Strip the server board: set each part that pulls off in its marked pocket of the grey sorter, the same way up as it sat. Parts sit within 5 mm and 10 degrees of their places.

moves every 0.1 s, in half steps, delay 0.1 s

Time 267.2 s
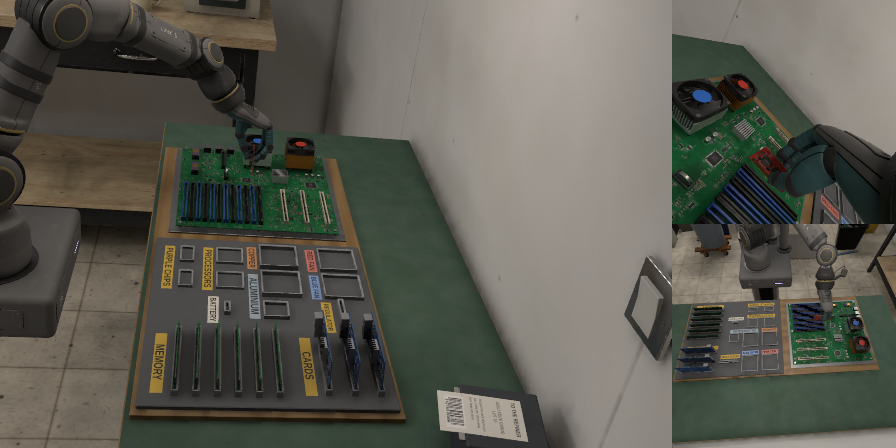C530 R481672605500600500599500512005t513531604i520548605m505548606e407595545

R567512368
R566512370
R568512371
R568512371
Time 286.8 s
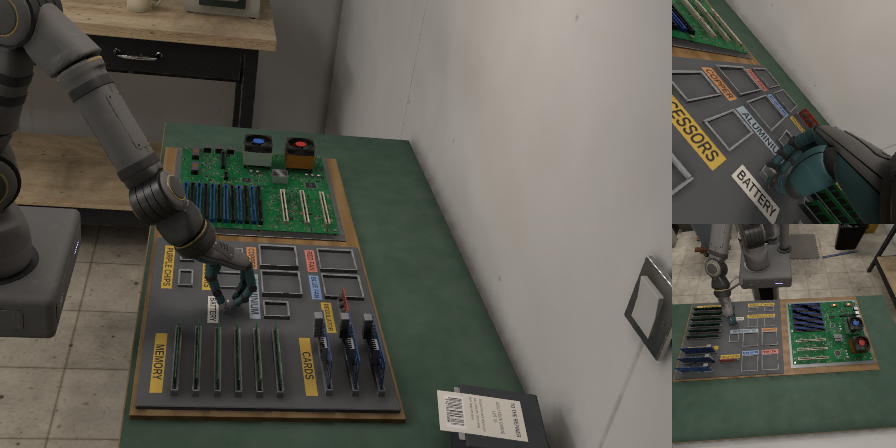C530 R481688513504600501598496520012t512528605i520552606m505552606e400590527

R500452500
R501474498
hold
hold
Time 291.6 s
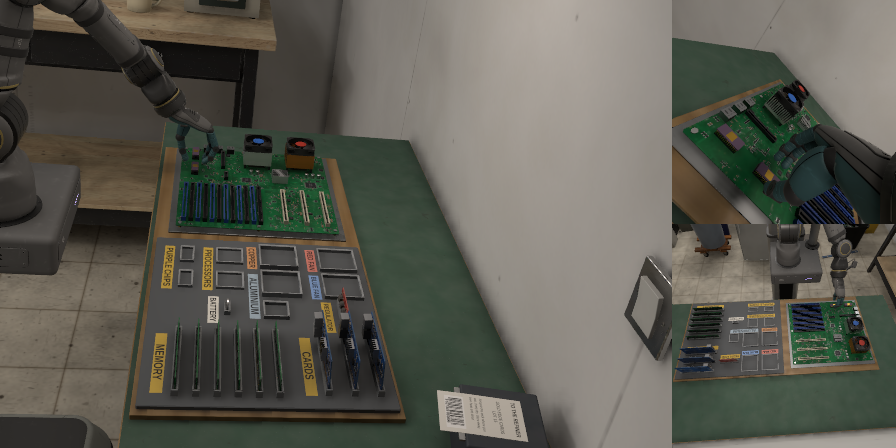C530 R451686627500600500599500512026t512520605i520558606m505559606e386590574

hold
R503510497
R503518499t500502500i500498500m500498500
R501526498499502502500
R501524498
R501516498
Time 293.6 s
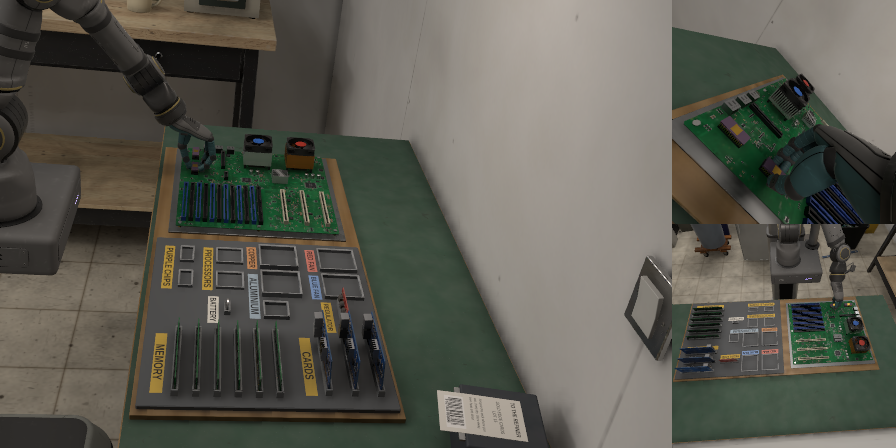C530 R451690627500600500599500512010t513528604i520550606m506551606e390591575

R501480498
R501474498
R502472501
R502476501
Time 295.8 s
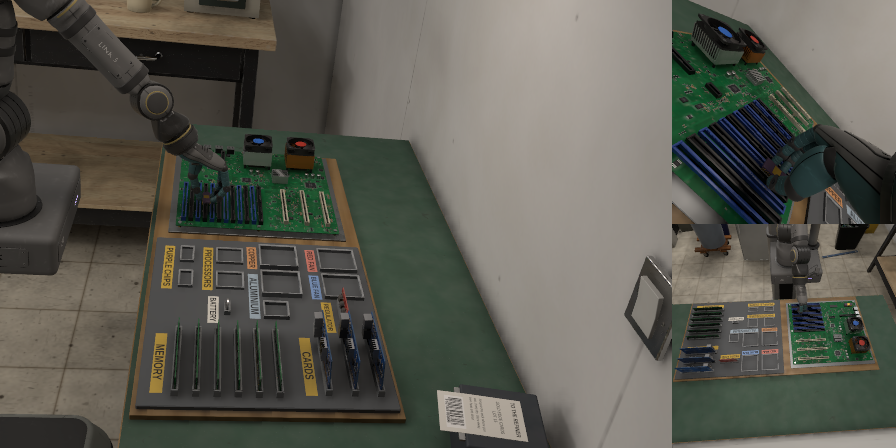C530 R462686585500600500599500511011t513527604i520550606m505550605e379588569

R510502394
R509502385
R506504374
R501504364
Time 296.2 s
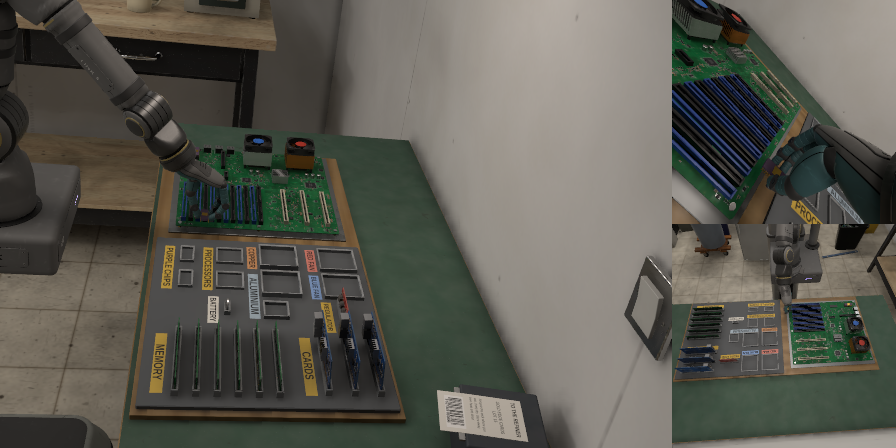C530 R464686569499600500599501511011t513527605i520550606m505550605e379588567

R497506356
R495506358
R494506372
R493508395
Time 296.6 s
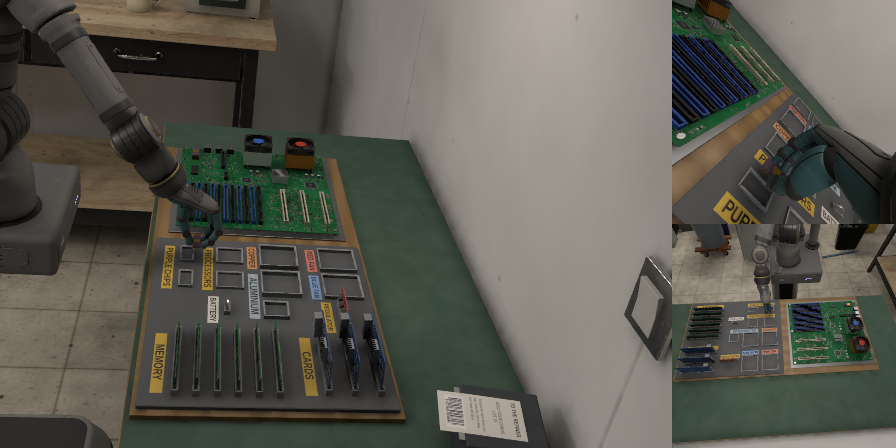C530 R463687546500600500599500511011t513527605i520550606m505550605e384589564

R494512425
R495514450
R498512472
hold
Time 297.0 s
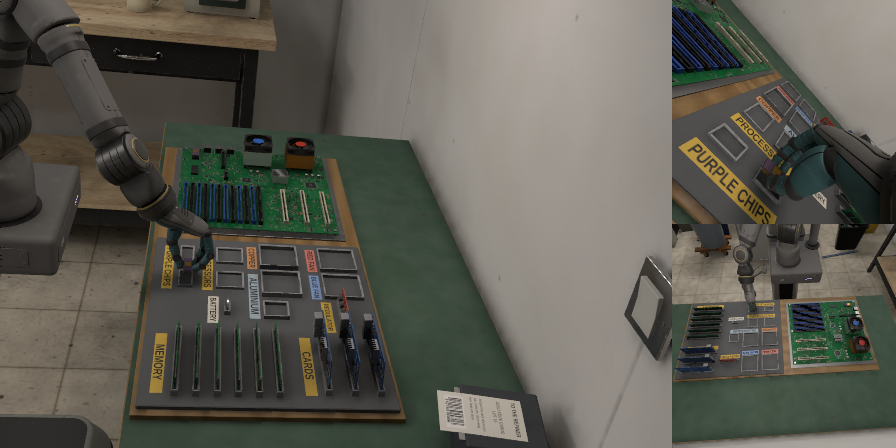C530 R462689532500600500599500512011t513527605i520550606m505550605e389590560

hold
hold
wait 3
R501500503
hold
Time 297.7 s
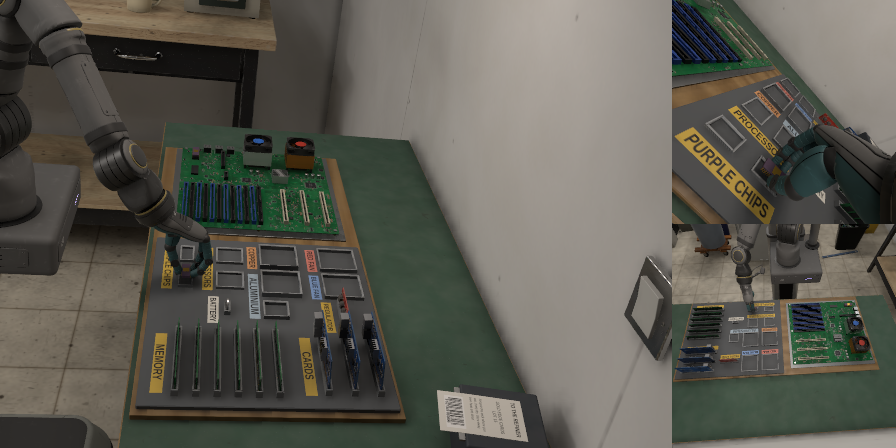C530 R462690530500600500599500512011t513527605i520550606m505550605e390591560

hold
hold
R500502500505500497500
R499506497508502496500m500497499
R499508497508502496500
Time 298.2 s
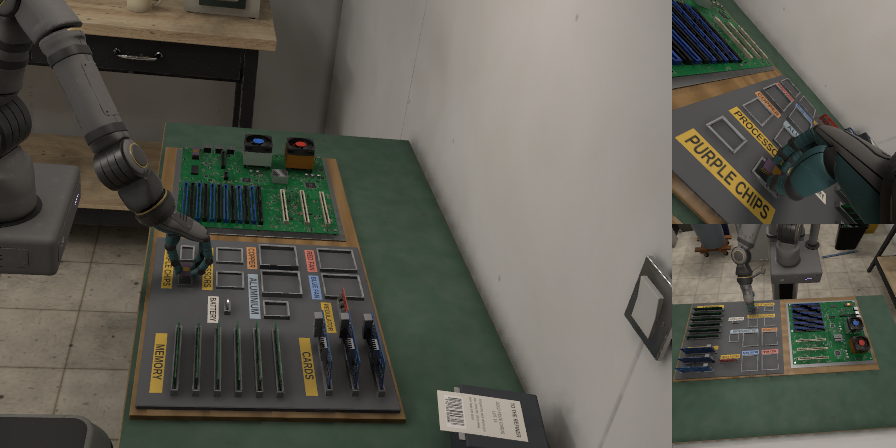C530 R462690531500600500599500512011t513527605i520550606m505550605e390591560

R501508498
R503506499
Rt501507498i499496499m500497499
R501502498t500502500i500499500m500499500
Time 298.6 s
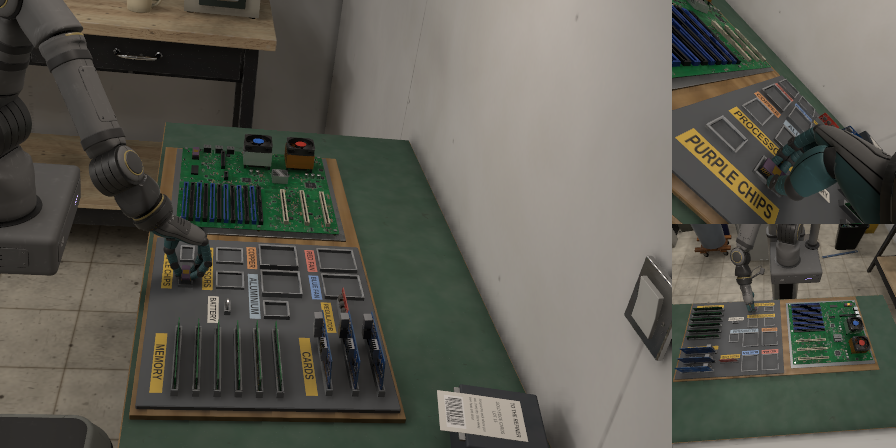C530 R462691530502600504599498511011t513527605i520550606m505551606e391591559

Rt500499500i500501500m500501500
R500502500t500499500i500501500m500502500
Rt500498500i500502500m500503500
Rt500498500i500503500m500503501
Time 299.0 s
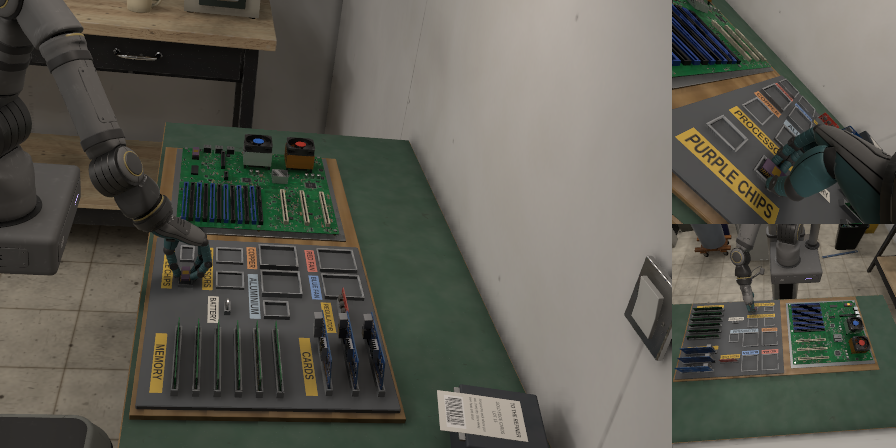C530 R462691530502600503599498511014t512525605i520551606m505551605e392591559

Rt500495500i500507500m500507501
Rt500496499m500508500
Rt500498499i500504499m500508500
Rm500502500
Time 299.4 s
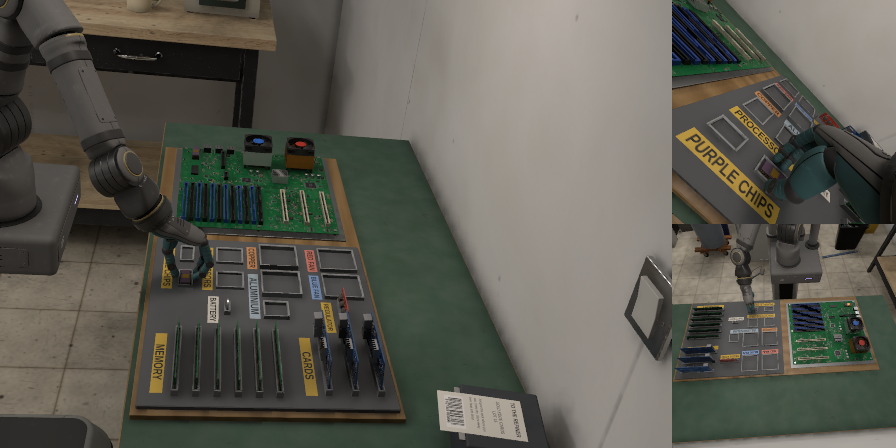C530 R462691530502600503599498511023t512521605i520557606m505557606e392591559

Rm500499500
hold
hold
R503486511
R506472527
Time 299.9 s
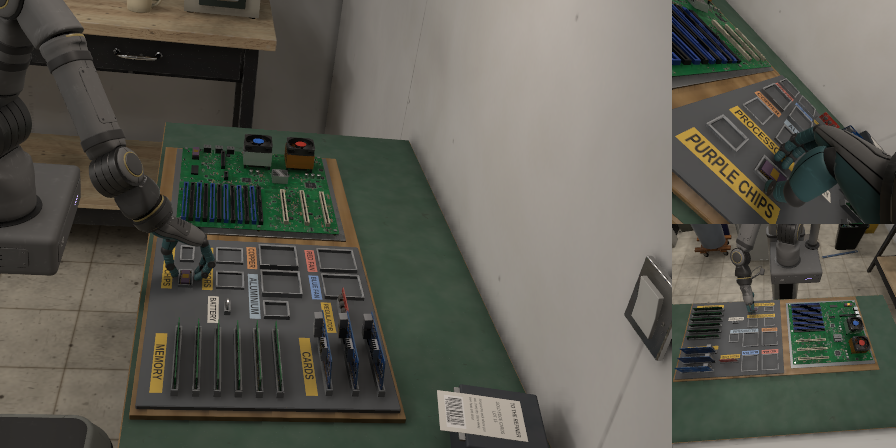C530 R462691530502600504599498511025t512521604i520558605m505558605e392591559

R508470559
R511478590t500499501m500501500
R512488615
R509494631499498502500
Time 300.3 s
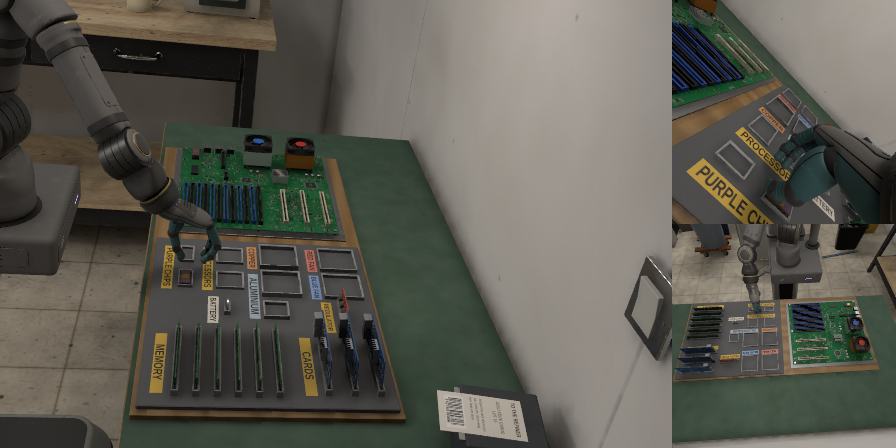C530 R463687540502600503599498511026t512520604i520558605m505558605e387590562

R505494638
R500496639
R497494629498500499500
R494496620
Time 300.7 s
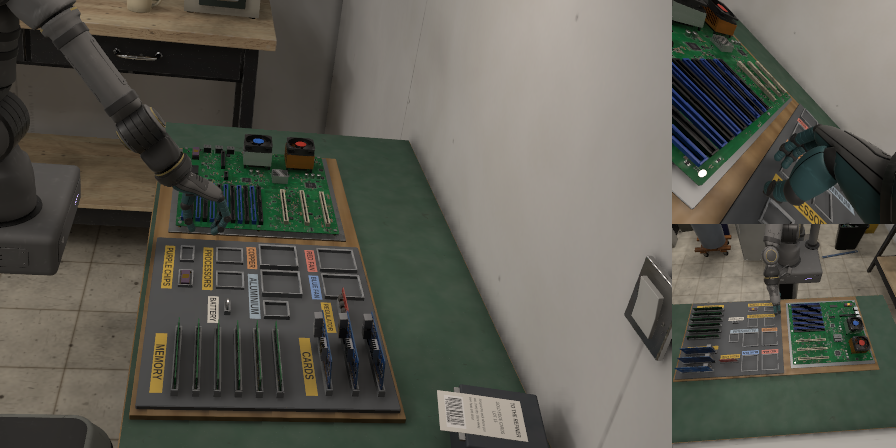C530 R464687563501600503599499511026t512520605i520558605m505559605e381588565

R493496609
R492496598500500500500
R493494588
R490494583
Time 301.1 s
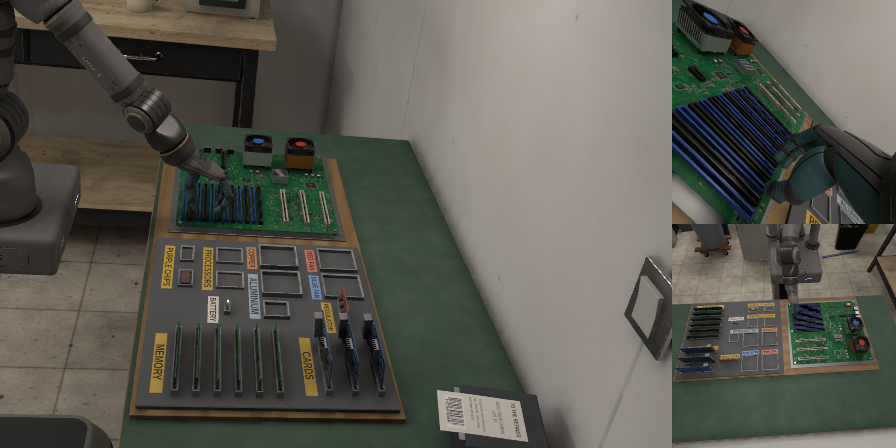C530 R463686580501600502599499512026t512520605i520558605m505559605e378588568

R488494591
R484498602
R481498614500500500500
R478498623
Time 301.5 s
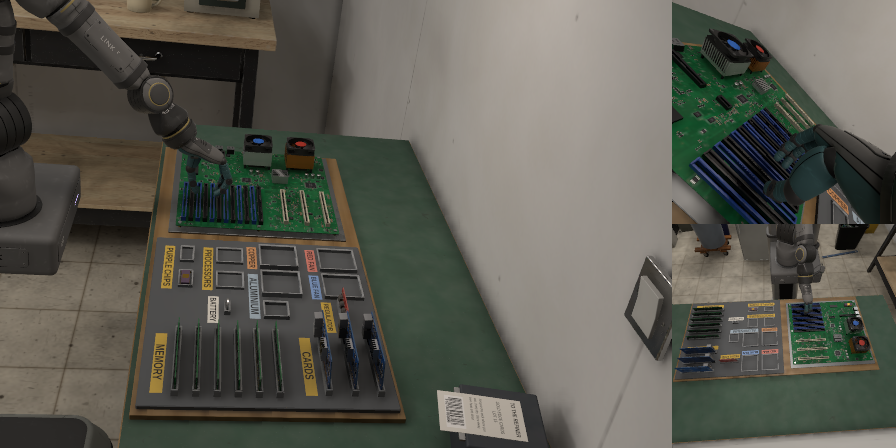C530 R461686593501600501599499511026t512520605i520558605m505559605e377588571

R473494632500500500500
R470494635500500500500
R465494636e559512506
R463496635500500500500
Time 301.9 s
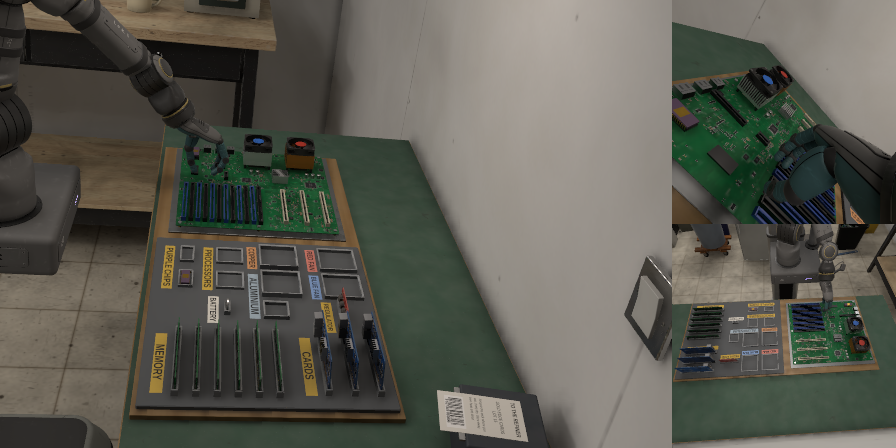C530 R456685617500600500599500512026t512520605i520558605m505559605e383589571

R463496629
R466500615
R473502592
R479510565500498500500
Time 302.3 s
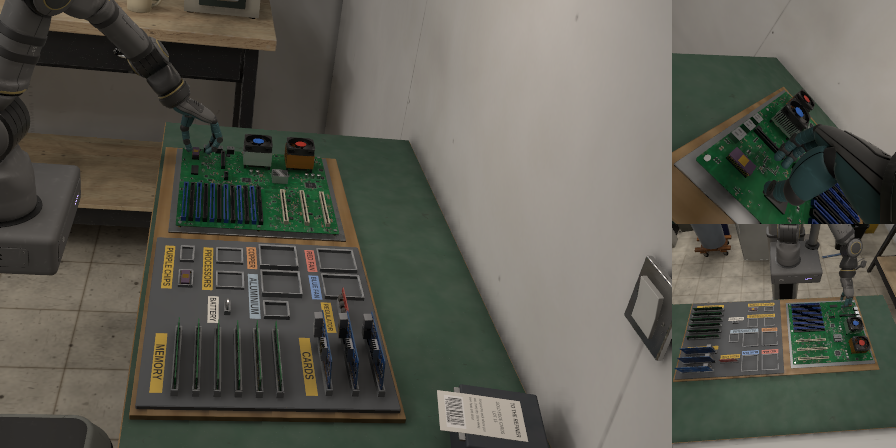C530 R451685637500600500599500511026t512520605i520558605m505559605e394592574

R487512540
hold
hold
hold
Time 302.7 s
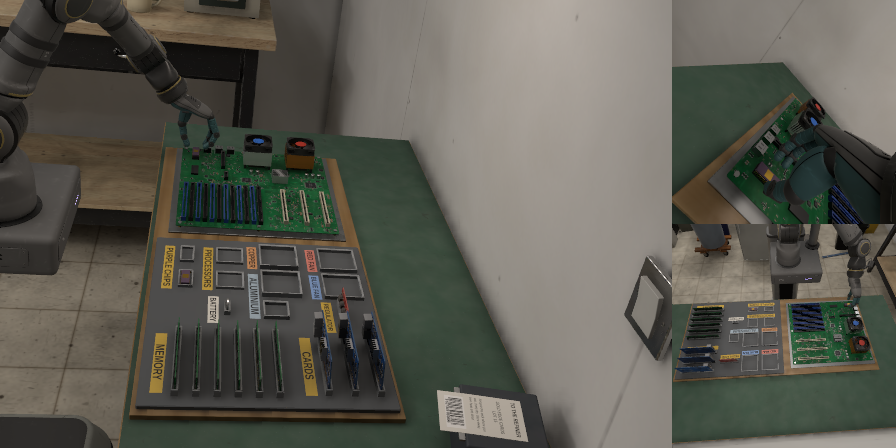C530 R449686644500600500599500512026t512520605i520558605m505559605e400595577

hold
hold
hold
R501498496
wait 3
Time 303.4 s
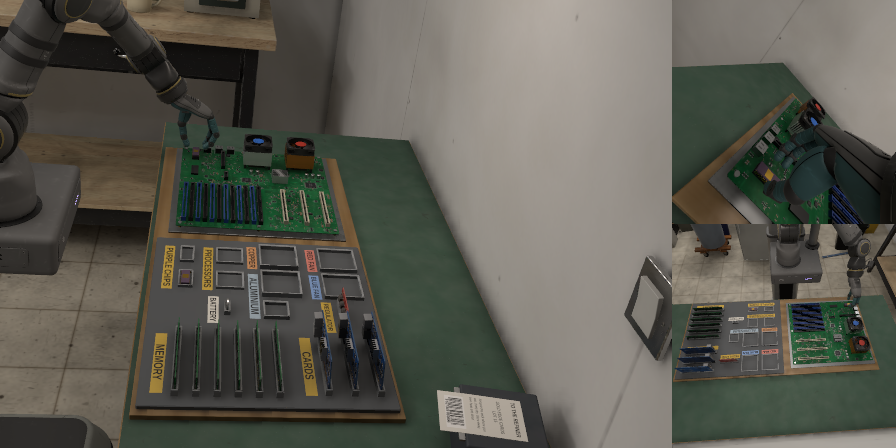C530 R449686644500600500599500512026t512520605i520558605m505559605e400595577

R503508499
R501516498t501502500i500499501m500498500
R501524498t501505499i499499500m500498499
R501524498t500502500m500498500
Ri500499500
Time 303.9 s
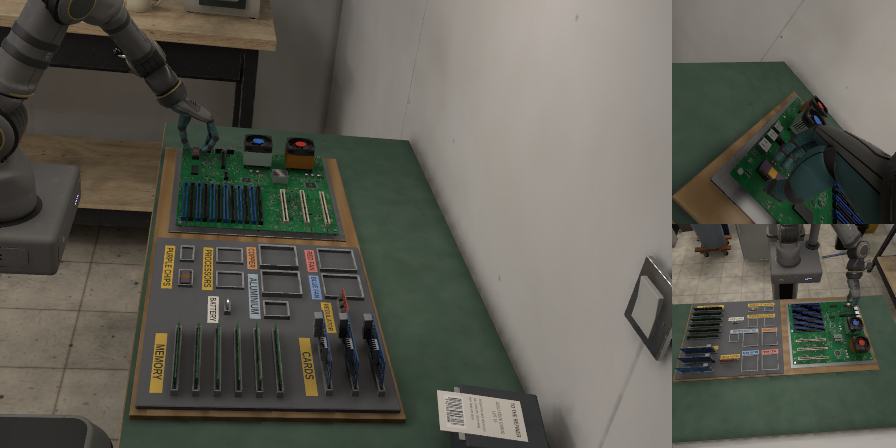C530 R449689644500600500599500512022t513523605i520557605m505557605e401596578

Rt500499500
R500502500
Rt500503500i500497500m500497500
Rt500505500i500494500m500495500
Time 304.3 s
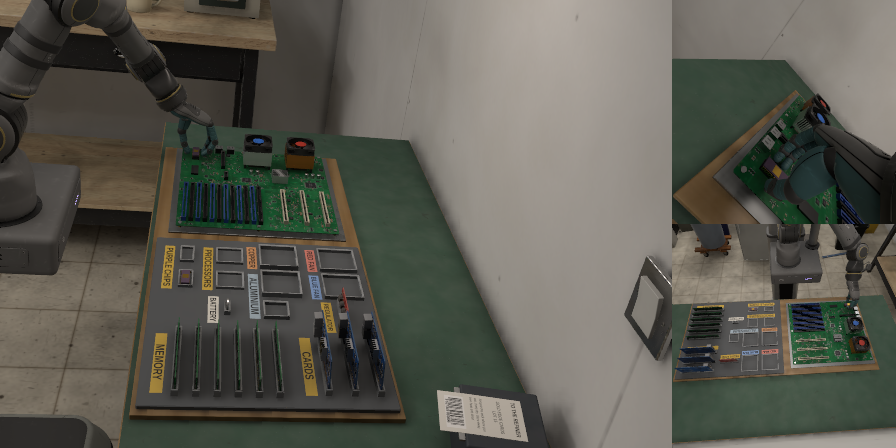C530 R448690644500600500599500512022t513522605i520557606m505557605e402596579

Ri500494500m500495500
Rt500505500i500494500m500495500
Rt500505500i500499500m500499500
Rt500503499i499497499m500498499
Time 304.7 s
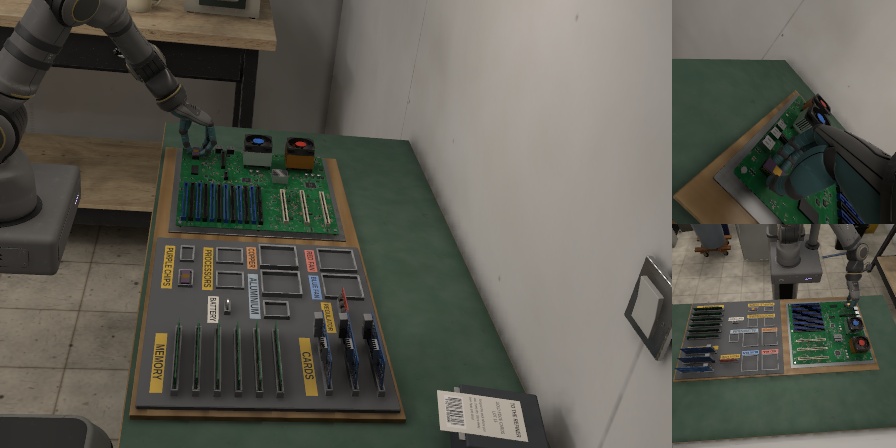C530 R449690644500600500599500512013t513527605i521552606m505552606e403596579

Rt501509497i499494498m500496498
Rt501514495i498491497m500492497
R501498498t502516494i498490496m499492496
R501494498i498490496m499491496
R501490498
R501486498i499490497m500492497
R501480498
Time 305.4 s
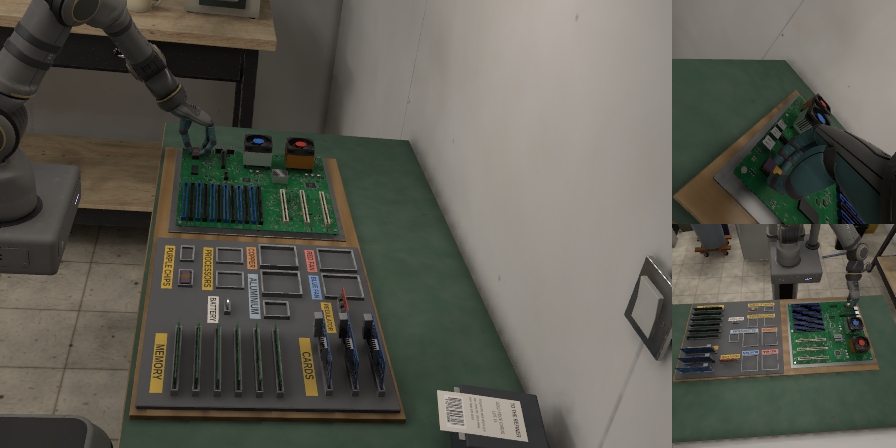C530 R449690644500600500599500512010t513528604i520551605m505551605e402596579

R501476498
R501472498
R501478498
R501486498
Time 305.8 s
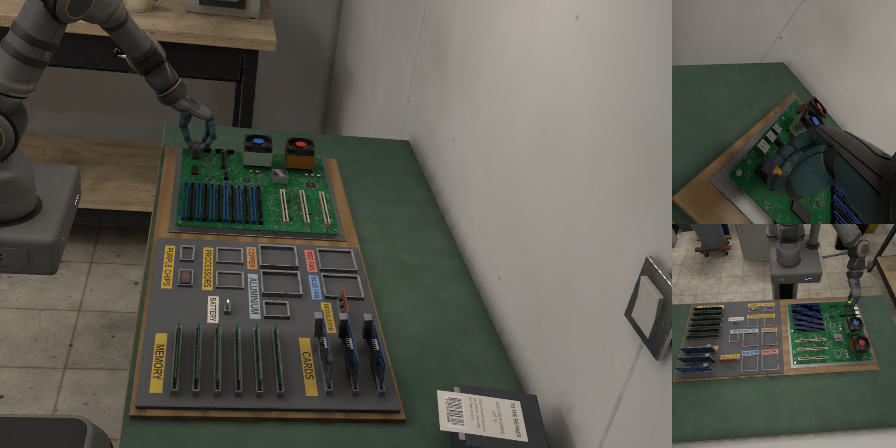C530 R448687644500600500599500512010t513528604i521550606m506551605e400595578

hold
hold
hold
R505498478
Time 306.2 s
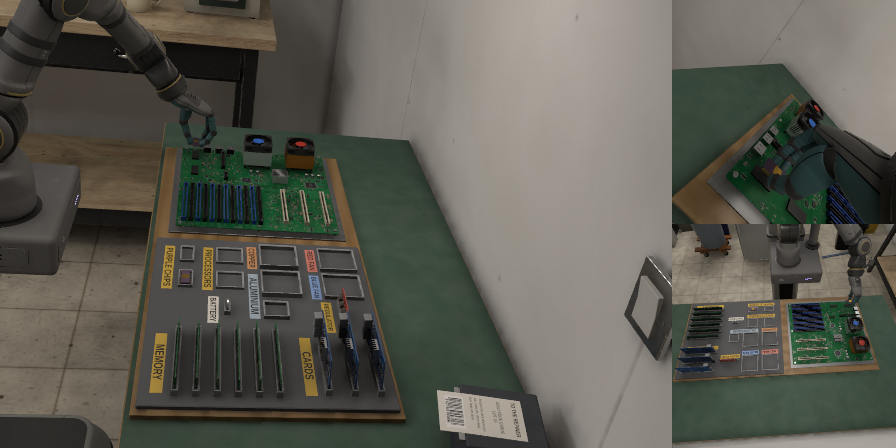C530 R448685644500600500599500512010t513528604i521550606m506551605e399594577

R510498455t501513496i498493498m499494498
R517498421t501512496
R522500398t501511497i498494498m499495498
R529502377t501510497i499494498
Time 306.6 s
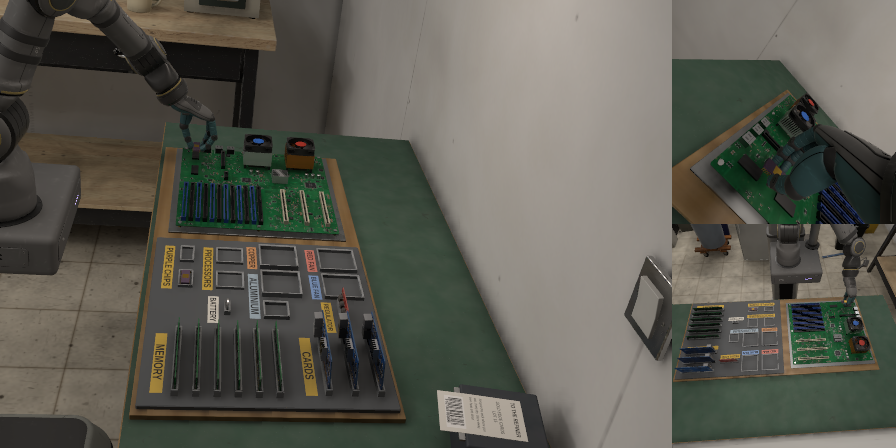C530 R450685637500600500599500512011t513528604i520551606m505551606e395592575

R534502366
R538502361t501510497m500496498
R540502360t501509497
R540502360i499495498
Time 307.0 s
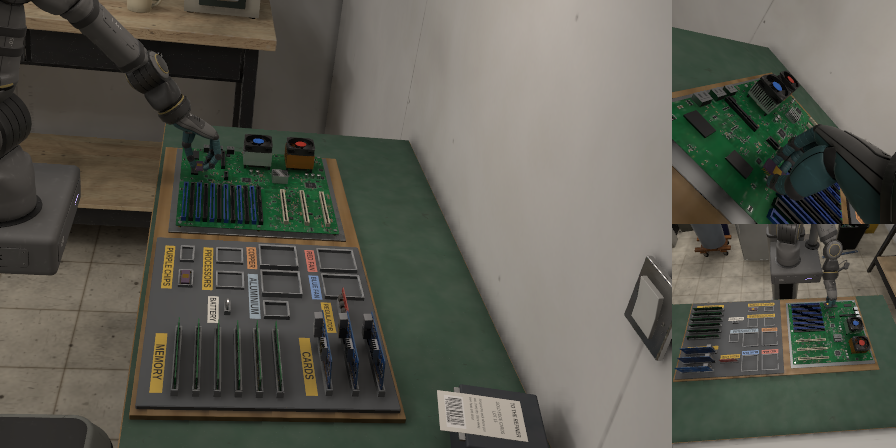C530 R455685615500600500599500512011t513528604i520550606m505551605e383589572

R540502362
R534500372
R530500386
R523500396498500499500t501509498
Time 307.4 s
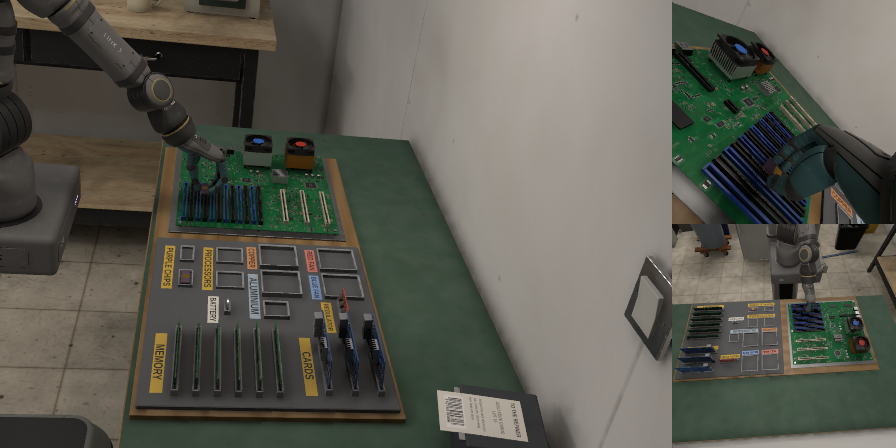C530 R461686593500600501599500512011t513527604i520550605m505551605e378588571

R516500402
R512500403
R507500404
R502504389
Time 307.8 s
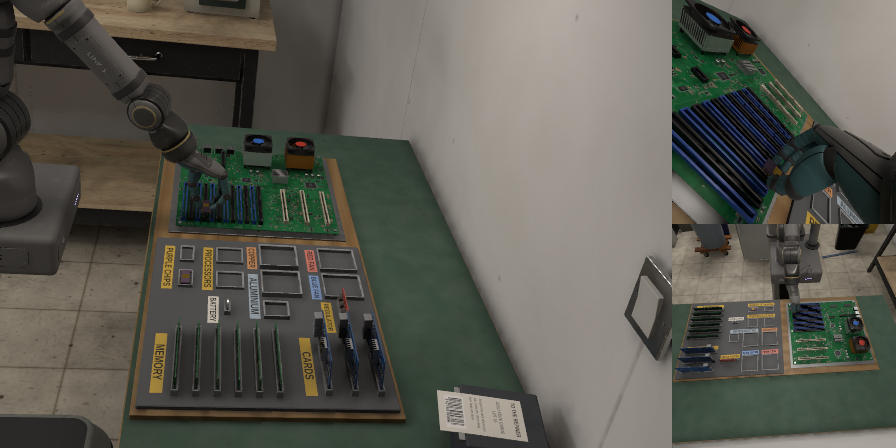C530 R463686577500600500599500512011t512527605i520550605m505551605e378588568

R495508377
R489510377
R484510390
R486514418
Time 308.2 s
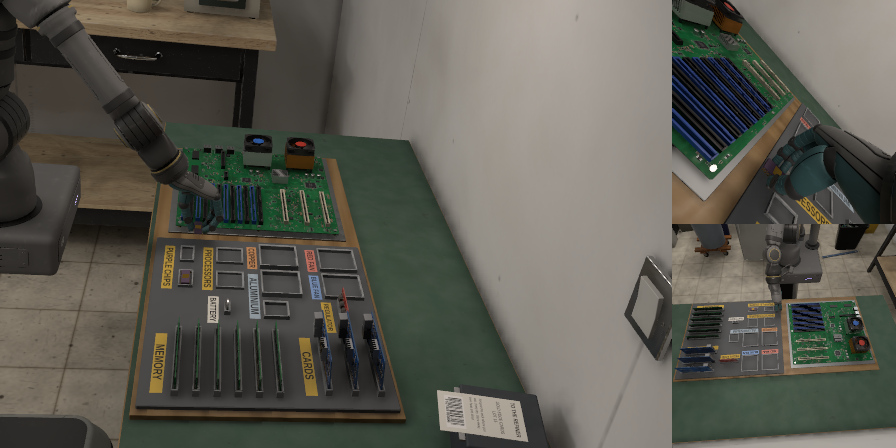C530 R462687558500600500599500512011t512527605i520550605m505551605e379588566

R488516444
R493514468
hold
hold
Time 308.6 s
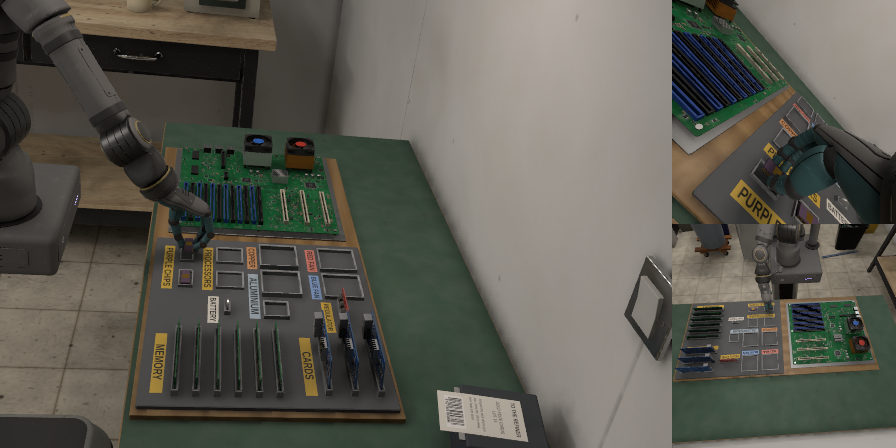C530 R460689549500600500599500512011t512527605i520550605m505551605e381589564

hold
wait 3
R502502501
hold
hold
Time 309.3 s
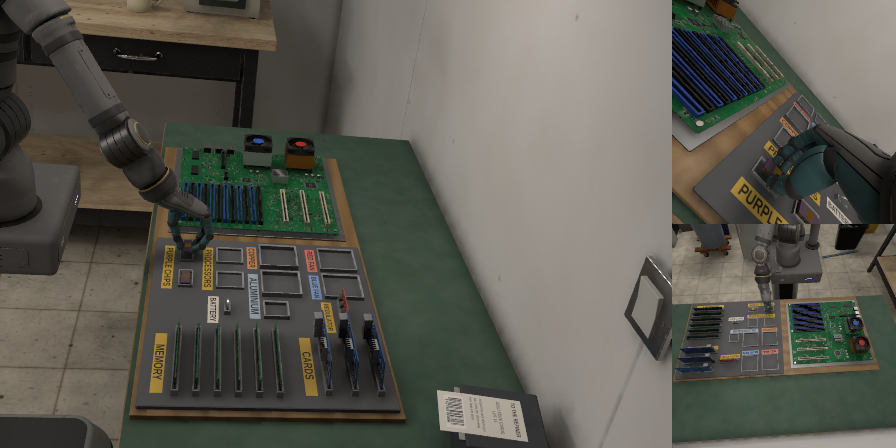C530 R460690549500600500599500512011t512527605i520550605m505551605e382589564

hold
R500502500
R500504500503500499500
R500506500
R500506500
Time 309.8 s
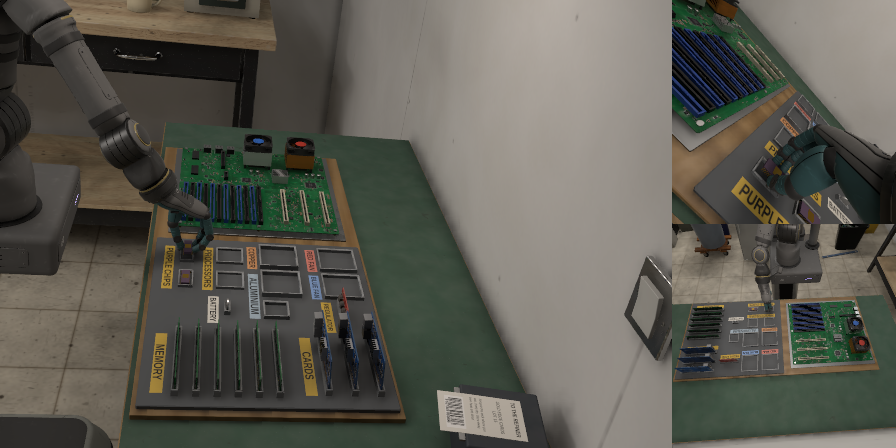C530 R460690549500600500599500512011t512527605i520550605m505551605e382589564

R500506500
R500506500t501507498i500497499m500498499
Rt500502500i500499500m500499500
Rt500499500i500501500m500501500
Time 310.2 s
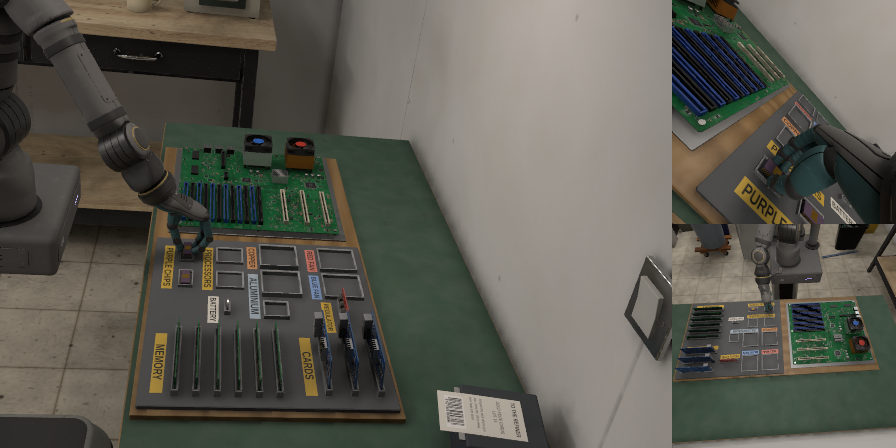C530 R459691549501600501599499512011t512527605i520550605m505551605e383589564

Rt500499500i500501500m500501500
Rt500498500i500502500m500502500
Rt500498500i500503500m500503500
Rt500495500i500506500m500507501
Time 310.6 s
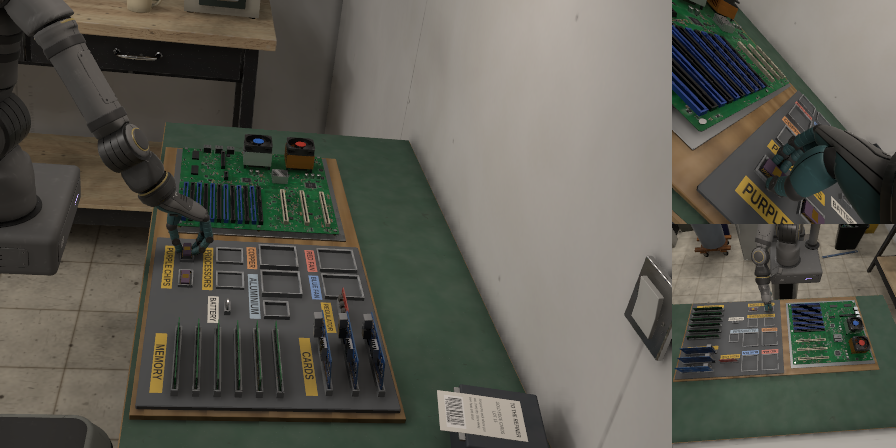C530 R459691549501600501599499512015t512525605i520552606m505552605e383589564

Rm500507501
Rt500497499m500505500
Rm500501500
Rt501500500
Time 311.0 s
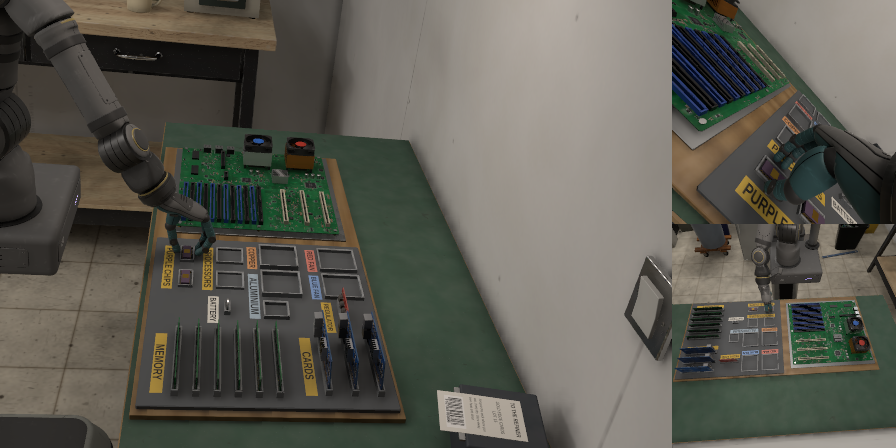C530 R459691549501600501599499512025t512521605i520557606m505558606e383589564

Rm500499500
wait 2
R503484509
R505470523
R513464552
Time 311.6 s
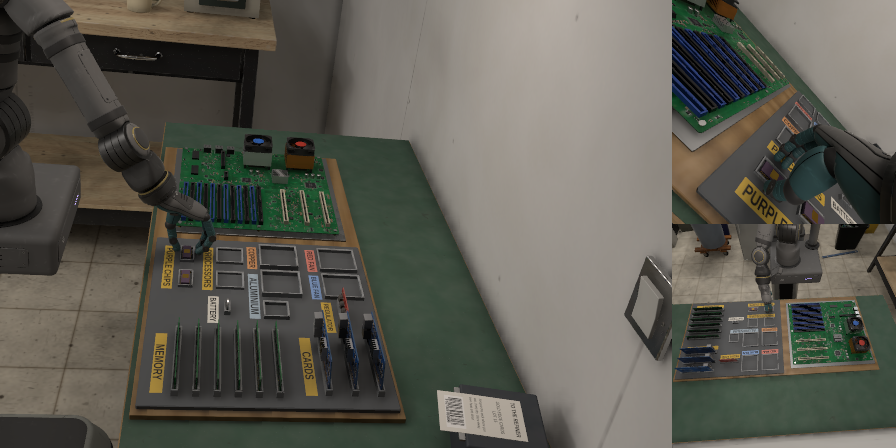C530 R460690550501600501599499512025t513521605i520558606m505558605e383589564

R519468579t500498500i500502500m500502500
R526474605t500492500i500508500m500508500
R528478618t500487500i500513500m500513500
R528478624500500500500t500483500i500517500m500517500
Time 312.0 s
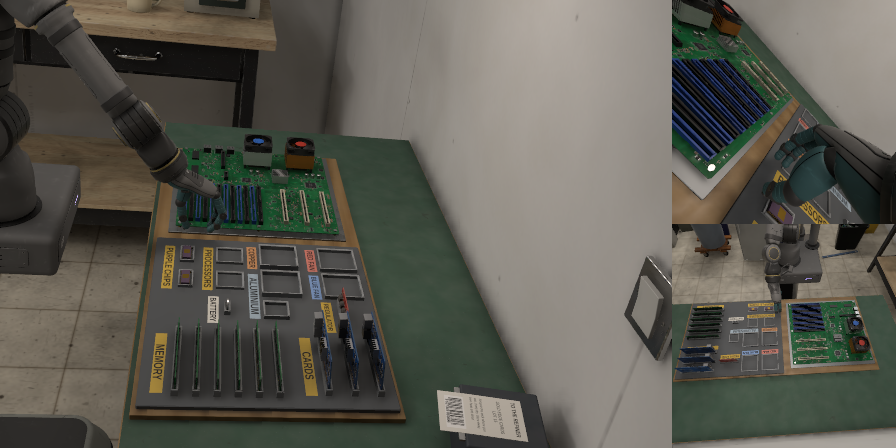C530 R463685563500600501599500512033t513517605i520562606m505562605e378588566

R528480624t500484500i499516500m500516500
R528478624
R528478624
R529478627
